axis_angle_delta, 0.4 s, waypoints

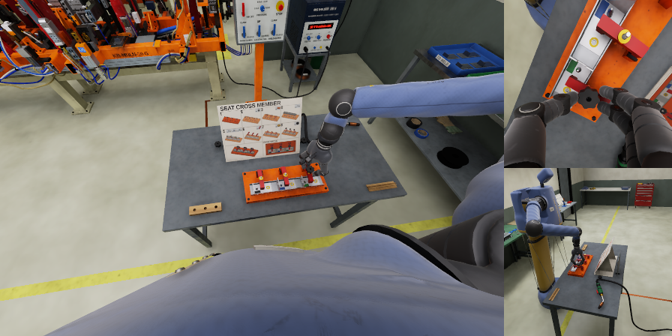R 534 -357 104, 0 1 -100, 89 46 0, 34, tips 0 -28 176, 15 29 178, -15 28 178. Base. Head -8 58. Camera 124 -18 844, 52 -7 -85, -14 -99 0

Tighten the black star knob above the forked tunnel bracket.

position: 0.2 -0.2 0.0; rotation: 0.00 0.00 1.00 46.0; gripper: 3.7; thumb: 0.0 -0.2 0.0; index: 0.0 0.1 0.0; middle: 0.0 0.1 0.0
base: 0.0 0.0 0.0
